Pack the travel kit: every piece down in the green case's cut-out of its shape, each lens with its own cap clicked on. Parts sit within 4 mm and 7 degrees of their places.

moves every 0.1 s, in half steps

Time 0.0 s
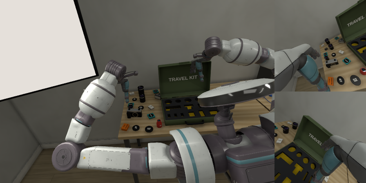C530 R588624487500600500489501599119t521486652i530630654m506630655e700606445 L465624452499600500511500401119t521514652i530370654m506370654e406635353

hold
L507496497502502500500
L518488494504504501500
L531476488508510502500
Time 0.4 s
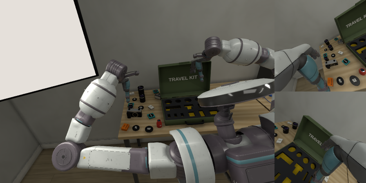C530 R588624487500600499489501599119t521486652i530630654m506630655e700606445 L467622451499600503509503400119t521514652i530370654m506370654e406634354

L544468485510514500500
L560458480515518499500
L571448475516522499500
L578444472519524498500
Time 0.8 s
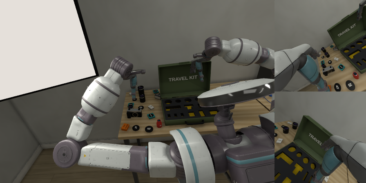C530 R588624487500600499489501599119t521486652i530630654m506630655e700606445 L481612446500599514494514401119t522514652i530370654m506370654e407633357

L580444472519524498500
L575444473517522496500e507478524
L573446475517522496500
L564454477515520495500
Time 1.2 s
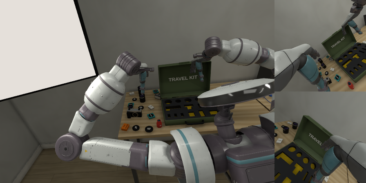C530 R588624487500600499489501599119t521486652i530630654m506630655e699606445 L498601441505596528478528406119t522514652i530370654m506370654e408629363

L551464482511518494500
L537474488507514495500
L524480491505508497500
L515488495505504497500
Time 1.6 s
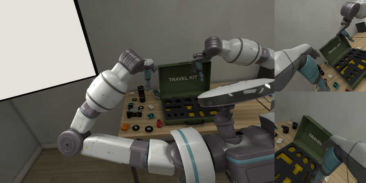C530 R588624487500600499489501599119t521486652i530630654m506630655e700606445 L505595439509594532471534410119t522514652i530370654m506370654e409626367

L509492498502504498500
L504496499
hold
hold
hold
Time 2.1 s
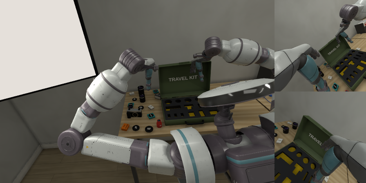C530 R588624487500600500489501599119t521486652i530630654m506630655e700606445 L506594438510594533470534411119t522514652i530370654m506370654e409626368

hold
B500505500
B500512500
B501520501
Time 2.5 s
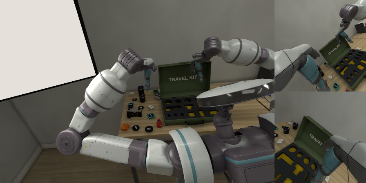C530 R585624487500600499489501599119t521486652i530630654m506630655e697606445 L504594438510594533470534411119t522514652i530370654m506370654e407626368

B501526501
B501530501
B501531501
B502530501
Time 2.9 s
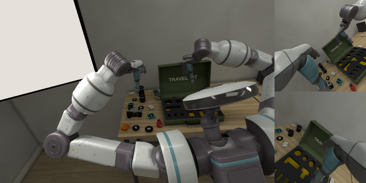C530 R571624485500600500489501599119t521486652i530630654m506630655e684606444 L489594437510594533470534411119t521514652i530370654m506370654e395626366

B501527501
B501522501
B501515500
B500507500
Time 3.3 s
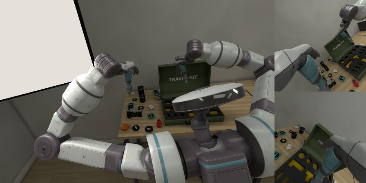C530 R561623485501600500489501599119t521486652i530630654m506630655e674606444 L480595436510594533470534411119t521514652i530370654m506370654e385626365

hold
hold
hold
hold
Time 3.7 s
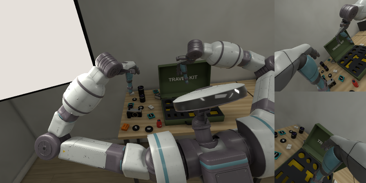C530 R562624485500600500489501599119t521486652i530630654m506630655e674606444 L481594436510594533470534411119t522514652i530370654m506370654e384626365

hold
hold
hold
hold
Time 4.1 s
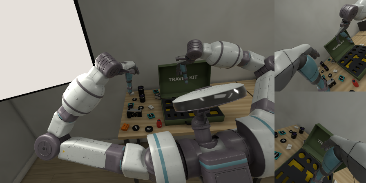C530 R562624485500600500489501599119t521486652i530630654m506630655e674606444 L481594436510594533470534411119t522514652i530370654m506370654e384626365

R500494500e494510509 L500494498
R500480498e488520520 L500482498e507498524
R500466498e481518522 L500466498e508490539
R500456500e477510522 L500458500500500500500e510480539
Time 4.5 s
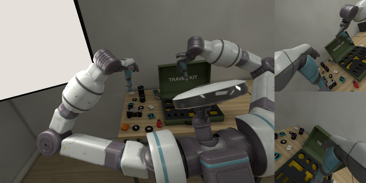C530 R562618485500600500488500599119t521486652i530630654m506630655e672609447 L481589435510594533471535411119t521514652i530370654m506370654e385625369

R500450500e475502519 L500450498e512472537
R500456498e479496514 L500458498e509472526
R500464498e486490507 L500464500e507470516
R500468500502500498500e489486506 L500466500e506472511
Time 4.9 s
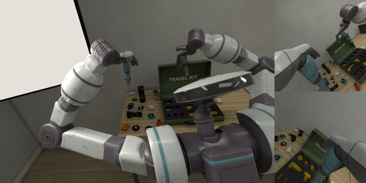C530 R562608484500600500489500599119t521486652i530630654m506630655e667608450 L481579435510594533471535411119t521514652i530370654m506370654e388619375

R500462502e484484507 L500462500e505470513
R500462502500500500500e487484505 L500462502e506468510
R500468502e489488506 L500466502e504470509
R500470500e487490505 L502470500e504474511
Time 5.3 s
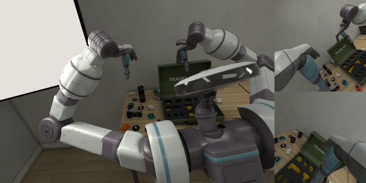C530 R562600484500600500488500599119t521486652i530630654m506630655e665605451 L481571435510594533471535411119t521514652i530370654m506370654e389612377

R500468502e487490505 L502468502e506474511
R500468502e480494508 L500468502e505474513
R500470502e480496508 L500470502e506476510
R500482502e487498505 L500482502e505484505
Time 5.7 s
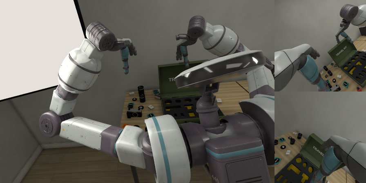C530 R562593485500600500488500599119t521486652i530630654m506630655e661603453 L481564436510594533471535411119t522514652i530370654m506370654e390607379

Re496498501 L500494502e503496505
R500504500498500500500 L500500502
hold
hold
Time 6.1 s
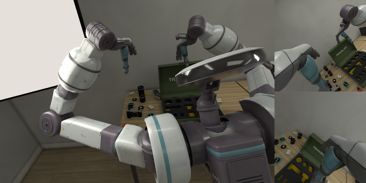C530 R562594485500600499488501599119t521486652i530630654m506630655e660603453 L481565436510594533471535411119t521514652i530370654m506370654e391607380

hold
hold
R500498500 L498500500
L496500501
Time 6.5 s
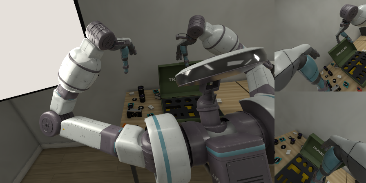C530 R562594485500600499488501599119t521486652i530630654m506630655e660603453 L481565436510594533471535411119t521514652i530370654m506370654e391607380

L493498503500500498500
L489498504503498497500
L485498503503498495500e486508468
L481496502504498493500e485504458
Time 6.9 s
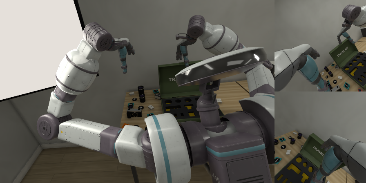C530 R562594485500600499488501599119t521486652i530630654m506630655e660603453 L478564437513593535473537411119t522514652i530370654m506370654e389608376

L477494503506498493500e483510455
L472494504508498493500e485514456
L470494506508496492500e483512445
L466494505508494492500e483508437
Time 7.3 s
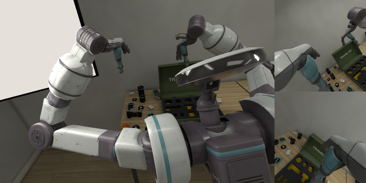C530 R562594485500600499488501599119t521486652i530630654m506630655e660603453 L472563438517590540477543413119t522514652i530370654m506370654e386610366

L462490504510494492500e485506435
L461488502512494492500e486504425
L461486502511494494500e486500423
L460488497511496494500
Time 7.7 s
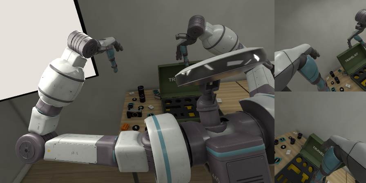C530 R562594485500600499488501599119t521486652i530630654m506630655e660603453 L464560439520586548483551416119t522514652i530370654m506370654e382611350

L465500490505496495500
L471508483
L476512480498498498500
L482512480497498497500
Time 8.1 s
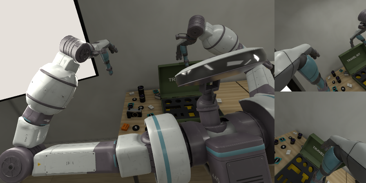C530 R562594485500600499488501599119t521486652i530630654m506630655e660603453 L458562436521585548486551415119t521514652i530370654m506370654e381608331

L486508481496498499500e506476434
L490504481496500501500e511468433
L495504485496500501500e513456431
L501502486495500503500e518442428
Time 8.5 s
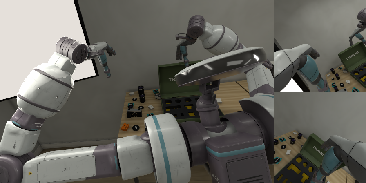C530 R562594485500600499488501599119t521486652i530630654m506630655e660603453 L456563432520587546486549414119t522514652i530370654m506370654e383601316

L507496487497500503500e520440437
L512496490497500503500e522440445
L515498495497502503500e525438452
L521498498495502503500e527432459
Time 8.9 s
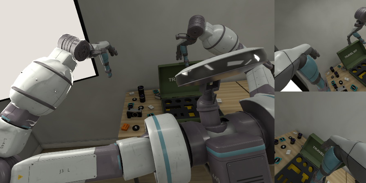C530 R562594485500600499488501599119t521486652i530630654m506630655e660603453 L459563430517589543483546413119t521514652i530370654m506370654e388587304

L524496501495502505500e528430467
L528496504497504505500e528434475
L531498507497504505500e529436482
L533500509497504505500e530436486
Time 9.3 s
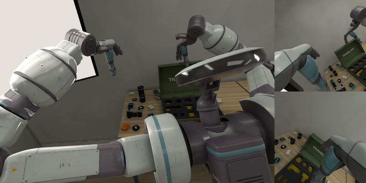C530 R562594485500600499488501599119t521486652i530630654m506630655e660603453 L465562431514591539479542411119t522514652i530370654m506370654e395571298

L534500512497504503500e528440494
L534502512497504503500e527446498
L532504511497504503500e526450502
L532504511497504503500e524452503
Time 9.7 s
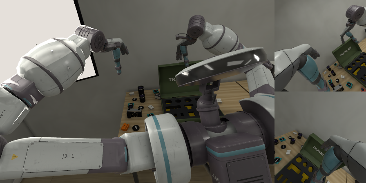C530 R562594485500600499488501599119t521486652i530630654m506630655e660603453 L473563433511592537475538411119t522514652i530370654m506370654e401558297

L530504511497504503500e523456507
L528504510498504502500e521464509
L525504509498504502500e517470508
L519504508498504502500e515474507
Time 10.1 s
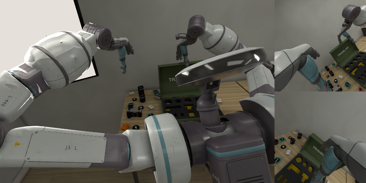C530 R562594485500600499488501599119t521486652i530630654m506630655e660603453 L479564435510593534472536411119t522514652i530370654m506370654e406549298

L515504505
L511502505
L508502502500502500500
hold
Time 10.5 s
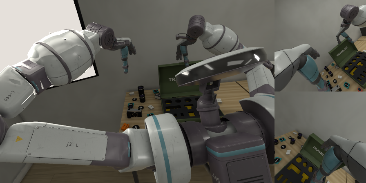C530 R562594485500600499488501599119t521486652i530630654m506630655e660603453 L481565436510594533470535411119t522514652i530370654m506370654e408546299

hold
hold
hold
B500499500
B499496500
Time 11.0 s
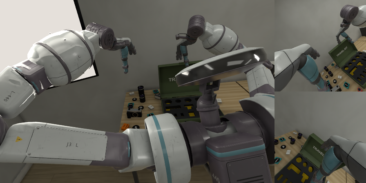C530 R562594485500600499488501599119t521486652i530630654m506630655e660603453 L481565436510594533470535411119t521514652i530370654m506370654e408546300

B499491501
B498485501
L506498501 B497480501
B496476501
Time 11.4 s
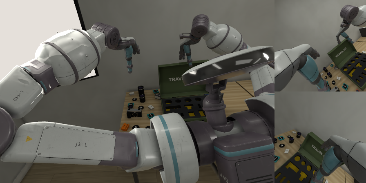C530 R569594485500600499488501599119t521486652i530630654m506630655e666603453 L488565436511594534471535411119t521514652i530370654m506370654e414546299

B496472502
B496469502
B496467502
B495465502
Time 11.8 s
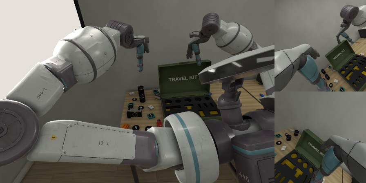C530 R582594485500600499488501599119t521486652i530630654m506630655e679603454 L501565435510594534471535411119t521514652i530370654m506370654e427546298

B495464502
B495464502
B495465502
B495467502
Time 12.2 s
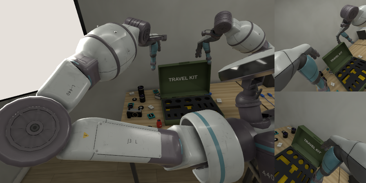C530 R597594484500600499487501599119t521486652i530630654m506630655e694603454 L517564434510594534472535411119t522514652i530370654m506370654e443546297

B496469502
B496472502
B497476502
B497481501
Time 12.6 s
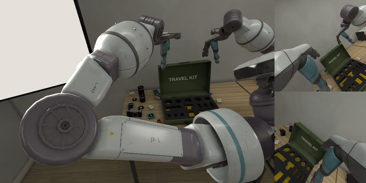C530 R608594484500600499486501599119t521486652i530630654m506630655e705603455 L528564434510594534472535411119t522514652i530370654m506370654e456546296

B498486501
B499491501
hold
hold
